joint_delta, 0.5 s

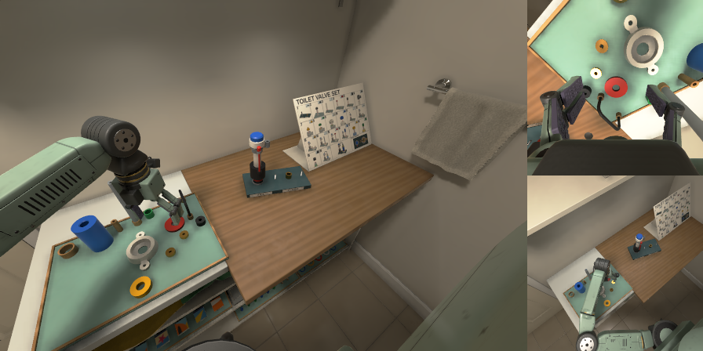R joints -60 100 76 112 76 97 -19, 671 17 909, 2 -2 -100, 57 82 0, 96. Torso joints 603. Base. Camera 228 -44 1343, 65 -40 -64, -52 -85 0

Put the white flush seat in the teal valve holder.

R418460537503546498569500 T498
